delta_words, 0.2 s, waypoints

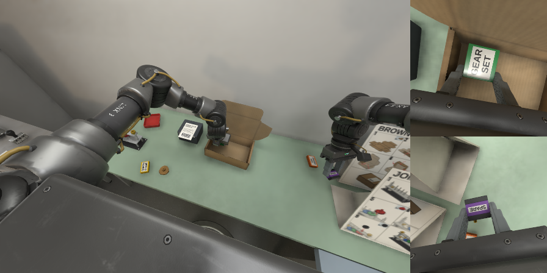R 533 544 244, 9 90 -43, -98 0 -20, 39. L 82 616 457, 15 92 36, 92 0 -39, 54. Base. Camera 664, 0 78 63, 100 0 0

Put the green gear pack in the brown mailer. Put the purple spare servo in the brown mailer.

R left 38 down 1 away 19 tipaway 4 ccw 16 tipleft 6 close 10 L down 23 near 1 tipaway 0 close 10 B500500500
